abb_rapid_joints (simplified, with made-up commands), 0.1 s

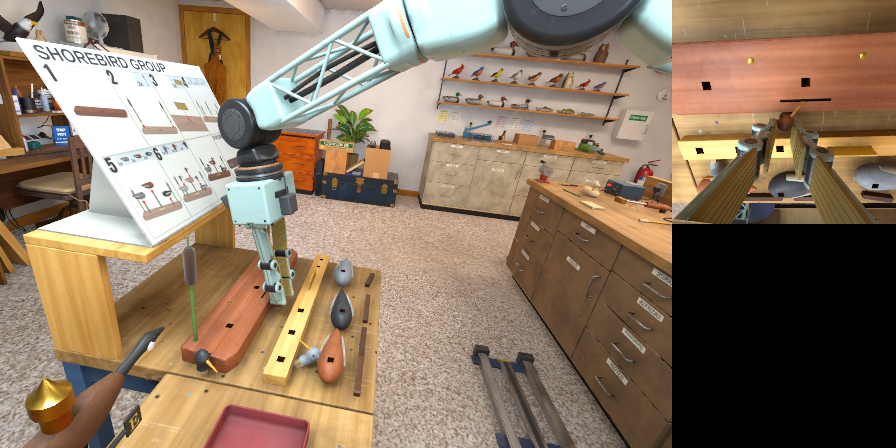R joints 20 72 47 -2 73 -10, 961 -357 858, -21 3 -98, -16 -99 0, 22. Torso joints 186. Camera 780 215 1254, 12 -92 -37, -98 -17 9
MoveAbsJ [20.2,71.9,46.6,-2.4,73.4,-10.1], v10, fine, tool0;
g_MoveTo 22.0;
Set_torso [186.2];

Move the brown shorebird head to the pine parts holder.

MoveAbsJ [20.3,71.8,46.7,-2.3,73.5,-9.7], v10, fine, tool0;
g_MoveTo 0.0;
